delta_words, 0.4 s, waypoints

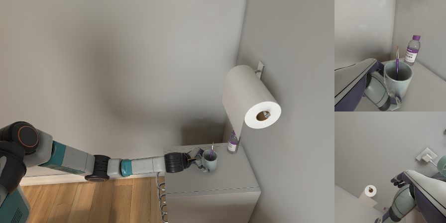R 93 465 118, 2 -6 100, 100 4 -2, 93, tips 15 -10 122, 21 103 119, 4 105 123, -13 105 119, -28 102 98. L 143 817 611, 67 74 -6, -9 0 -100, 54, tips 15 -11 123, 24 -82 123, 6 -78 123, -8 -29 65, -17 -31 56. Camera 1461, -3 63 77, 100 5 0

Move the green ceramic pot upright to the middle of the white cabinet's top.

R right 0 L right 0 open 1t500501500i500499500m500499500r500500501l501500500
